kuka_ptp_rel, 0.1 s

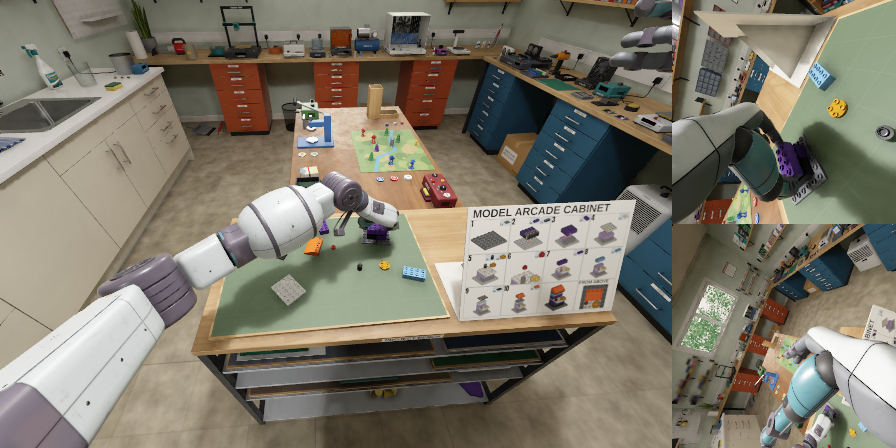R joints 26 60 38 136 -111 83 -54, 519 -417 617, 72 69 -12, 61 -70 -38, 119, tips 21 -14 152, 30 130 154, 6 130 155. L joints 69 15 -69 81 64 -49 -53, 755 -187 66, 49 -8 -87, 15 99 -1, 37, tips 22 -19 153, 22 -96 154, 8 -56 78. Torso joints 546. Camera 141 -6 670, 72 -5 -69, -7 -100 0

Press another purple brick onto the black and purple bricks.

L: PTP_REL {A1 -0.10, A2 0.01, A3 -0.03, A4 -0.01, A5 -0.06, A6 0.08, A7 -0.02}
L: GRIP(21.5)
